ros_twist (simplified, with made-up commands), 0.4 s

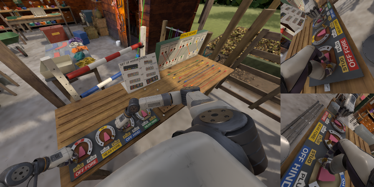R 395 -86 912, 0 0 -100, 8 100 0, 2, tips 14 34 124, 17 59 125, 7 45 63, -10 42 56, -22 42 51. L 392 238 910, 0 0 -100, -23 97 0, 2, tips 16 -35 124, 17 -60 125, 7 -45 63, -10 -43 56, -22 -42 51. Base. Camera 117 -44 1573, 55 -37 -75, -55 -83 0

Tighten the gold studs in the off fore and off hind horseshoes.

right_twist: {linear: {x: 0.001, y: -0.003, z: -0.001}, angular: {x: -0.01, y: 0.01, z: -1.81}}
right_gripper: {position: 0.000}
right_thumb: {thumb_x: 0.000, thumb_y: 0.000, thumb_z: 0.000}
right_index: {index_x: 0.000, index_y: 0.000, index_z: 0.000}
right_middle: {middle_x: 0.000, middle_y: 0.000, middle_z: 0.000}
right_ring: {ring_x: 0.000, ring_y: 0.000, ring_z: 0.000}
right_little: {little_x: 0.000, little_y: 0.000, little_z: 0.000}
left_twist: {linear: {x: -0.002, y: 0.001, z: 0.002}, angular: {x: 0.00, y: -0.01, z: -1.80}}
left_gripper: {position: 0.000}
left_thumb: {thumb_x: 0.000, thumb_y: 0.000, thumb_z: 0.000}
left_index: {index_x: 0.000, index_y: 0.000, index_z: 0.000}
left_middle: {middle_x: 0.000, middle_y: 0.000, middle_z: 0.000}
left_ring: {ring_x: 0.000, ring_y: 0.000, ring_z: 0.000}
left_little: {little_x: 0.000, little_y: 0.000, little_z: 0.000}
cmd_vel: {linear: {x: 0.000, y: 0.000}, angular: {z: 0.000}}
